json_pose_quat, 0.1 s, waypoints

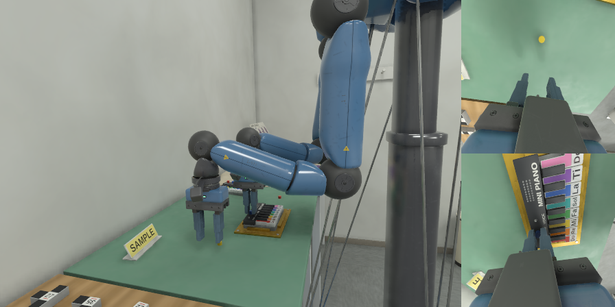R 334 64 853, 0 0 -100, -100 -1 0, 12. L 377 290 861, 0 0 -100, -100 0 0, 40. Base. Camera 95 885 1161, 34 -93 -15, -94 -33 -5
{"right": {"position": [0.334, 0.064, 0.853], "rotation": [0.002, -0.711, 0.704, 0.000], "gripper": 0.012}, "left": {"position": [0.377, 0.290, 0.861], "rotation": [0.001, -0.707, 0.707, 0.001], "gripper": 0.040}, "base": [0.000, 0.000, 0.000]}

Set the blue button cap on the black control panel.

{"right": {"position": [0.334, 0.064, 0.850], "gripper": 0.007}, "left": {"position": [0.377, 0.289, 0.861]}}
